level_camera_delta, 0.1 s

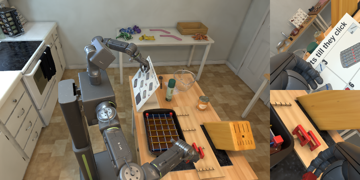R 318 889 469, -5 100 -3, 91 6 40, 13, tips 12 27 104, 20 52 105, 5 53 105, -8 36 47, -19 35 43. L 94 721 1085, 6 100 -1, -99 6 11, 9, tips 13 -29 104, 20 -50 106, 5 -50 105, -8 -33 55, -18 -33 50. Base. Camera 1894, 2 64 77, 100 -3 0

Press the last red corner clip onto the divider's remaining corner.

R469501516501476501487t502516495i498492497m499492497r500500500l500500500 L500500500500500500501t500501500m500500500r500500500l500500499 B500500500
